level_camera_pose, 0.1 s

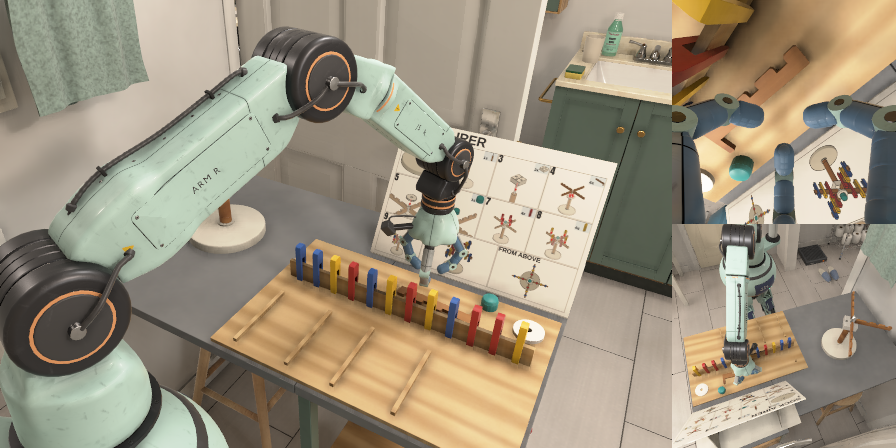R 180 662 829, -2 100 -3, 31 3 95, 36, tips 0 -27 133, 22 13 133, -22 13 133. Base. Camera 1540, 0 55 83, 100 0 0
R545665457498600497531503595036t500500500i500500500m500500500 B500500500

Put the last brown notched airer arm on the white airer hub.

R544665456498600497505503600036i500499500
